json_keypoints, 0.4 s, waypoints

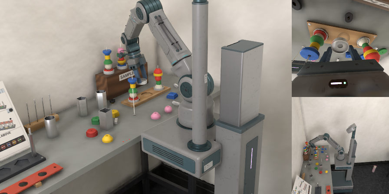R 541 -151 106, -25 -9 -96, 34 -94 0, 57. Base. Camera -842 1127 789, 67 -63 -39, -70 -71 -5
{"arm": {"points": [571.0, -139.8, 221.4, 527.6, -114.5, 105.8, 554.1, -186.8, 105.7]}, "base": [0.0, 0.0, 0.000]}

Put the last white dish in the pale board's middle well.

{"arm": {"points": [598.4, -148.1, 219.7, 558.5, -126.8, 103.6, 579.4, -190.4, 104.1]}, "base": [0.2, 0.0, 0.000]}
